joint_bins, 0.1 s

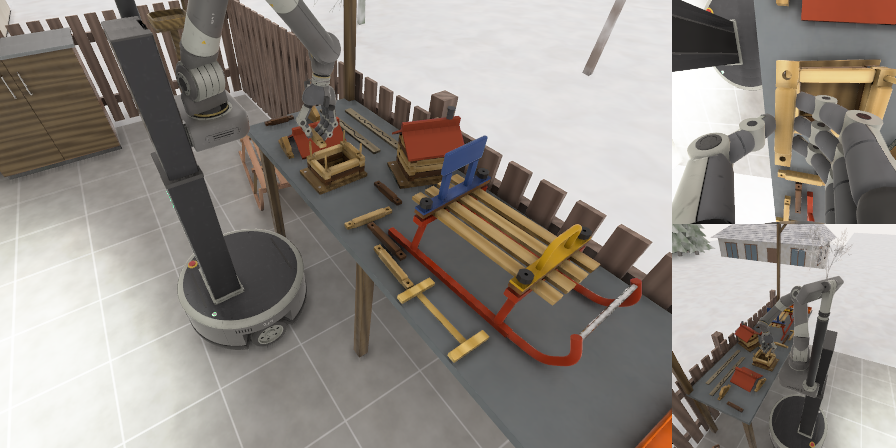R joints 74 25 56 131 -46 57 -5, 369 -150 201, -18 2 -98, 98 -9 -18, 18, tips 0 -21 174, 30 20 178, 0 21 178, -30 21 178. Torso joints 791. Base. Camera -172 -1186 867, 37 62 -69, 85 -53 -2

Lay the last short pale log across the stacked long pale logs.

129 128 127 129 126 126 125 6 128 128 128 128 128 128 128 128 128 128 128 128 128 128 128 128
